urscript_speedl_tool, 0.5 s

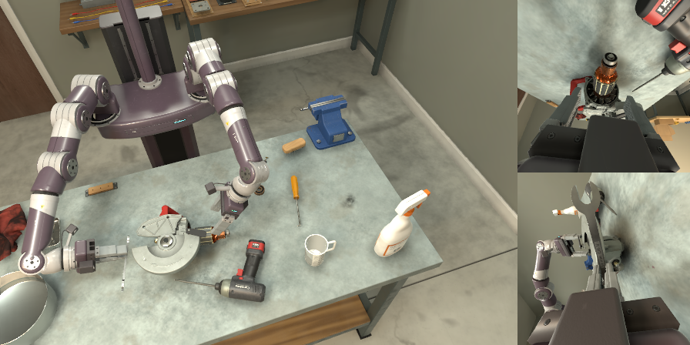R -430 988 500, 90 32 28, -29 95 -14, 10. L -162 979 600, -55 82 -15, 10 -11 -99, 80. Base. Camera 2007, -3 78 62, 100 3 0

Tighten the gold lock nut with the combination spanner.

speedl(in_tool([0.000, 0.000, 0.000, 0.00, 0.00, 0.00]), a=5) # right
rq_move(254) # right
speedl(in_tool([0.001, 0.000, 0.135, 0.00, 0.00, 0.00]), a=5) # left
rq_move(39) # left
set_base([0.000, 0.000, 0.000])
